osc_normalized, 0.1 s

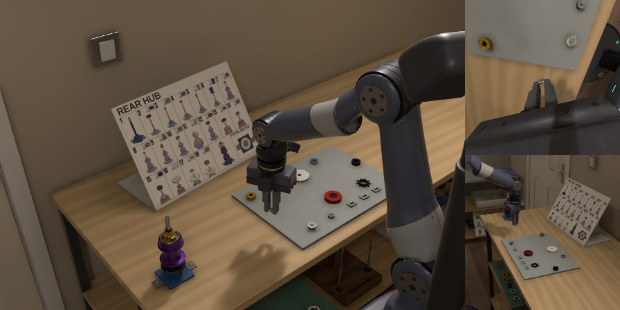R 472 50 91, 0 0 -100, -89 -45 0, 11. Base. Camera -348 741 938, 69 -49 -54, -60 -80 -4

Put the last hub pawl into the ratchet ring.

[0.024, 0.131, 0.053, 0.001, -0.002, -0.118, 1.00, 0.000, 0.000, 0.000]
